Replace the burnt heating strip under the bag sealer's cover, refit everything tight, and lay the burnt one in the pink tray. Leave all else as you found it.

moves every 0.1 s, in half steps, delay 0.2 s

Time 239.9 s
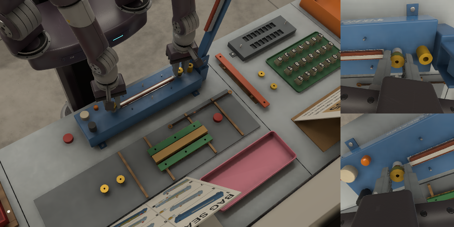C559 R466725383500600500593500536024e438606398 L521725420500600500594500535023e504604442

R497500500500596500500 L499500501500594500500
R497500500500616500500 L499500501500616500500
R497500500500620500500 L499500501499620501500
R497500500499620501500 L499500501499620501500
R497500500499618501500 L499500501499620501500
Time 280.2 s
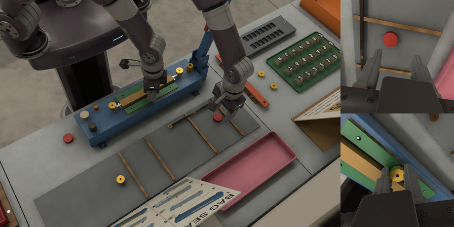C559 R498726395500600500475500403024e455615406 L556727380500600500556500417052e522627421

R497498500497618500500
R497498500497618500500
R497498500500620500500
R497498500500620500500
R497498500500618500500
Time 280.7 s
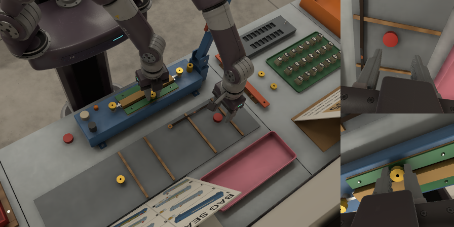C559 R498726395500600500402500480024e455615406 L556727380500600500556500417052e522627421

R497498500500618500500
R497498500499620501500
R497498500499618501500
R497498500500618500500
R497498500500610500500
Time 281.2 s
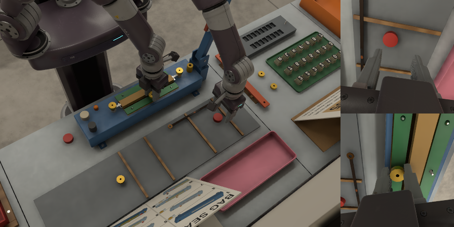C559 R498726395500600500439500579024e455615406 L556727380500600500556500417052e522627421

R497498500500568500500
R497498500500524500500
hold
hold
R497498500500452500510
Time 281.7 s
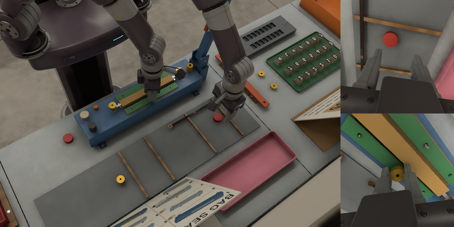C559 R498726395500600500498500600024e455615406 L556727380500600500556500417052e522627421

R497498500500402500500
R499498501500382500500
R499498501500382500500
R497498500501382499500
R497498500501380499500
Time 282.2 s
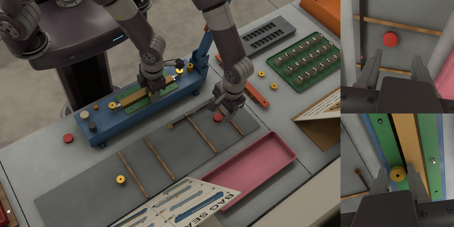C559 R498726395500600500435500576034e455616406 L556727380500600500556500417052e522627421

R497498500500380500500
R497498500500382500500
R497498500501380501500
R497498500500380500500
R499500501500382500500
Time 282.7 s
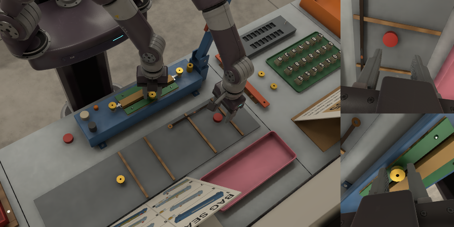C559 R498726395500600500403500475034e455615406 L556727380500600500556500417052e522627421

R497498503500382500500
R497498500500382500500
R497498500500380500500
R497498500500380500500
R497498500500382500500
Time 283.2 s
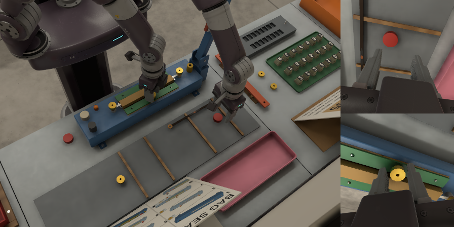C559 R498726395500600500479500402034e455615406 L556727380500600500556500417052e522627421

R497498500500382500500
R497500500501382501500
R499498501500380500500
R499498501500382500500
R497498500500382500500
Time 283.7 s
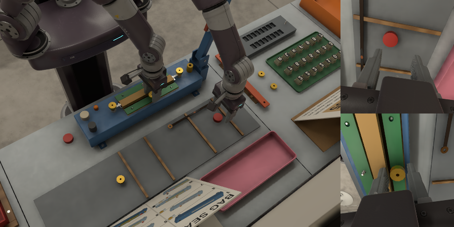C559 R498726395500600500579500438034e455615406 L556727380500600500556500417052e522627421

R497498500500380500500
R497498500501382499500
R497498500501390499466
R497498500500432500500
R499498501500476500500
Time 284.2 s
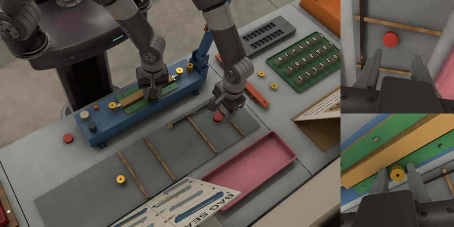C559 R498726395500600500590500543034e454615406 L556727380500600500556500417052e522627421

hold
R497498500500508500500
R497498500500550500500
R497498500500594500500
R497498500500614500500
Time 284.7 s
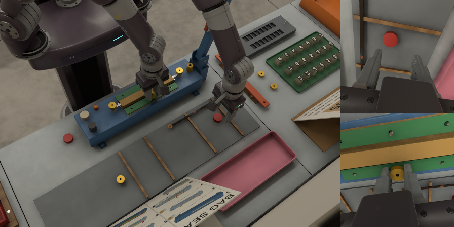C559 R498726395500600500584500555024e454615406 L556727380500600500556500417052e522627421

R497498500499620501500
R497498500499620501500
R497498500499618501500
R497498500500618500500
R497498500500618500500
